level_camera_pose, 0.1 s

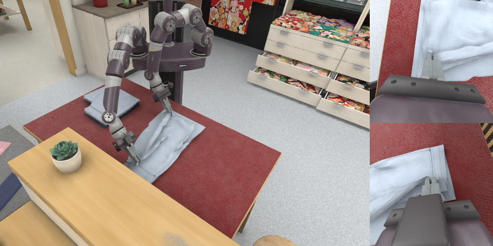R -173 865 746, 56 71 -43, -61 1 -79, 4. L -45 864 1116, 45 82 -35, -61 0 -79, 3. Base. Camera 907, 3 65 76, 100 -5 0
R457716437556571457439501421004 L489716529545582465439500421003 B500500500

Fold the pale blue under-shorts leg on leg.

R457715436556570457439500421006 L490713528546582466439501421005
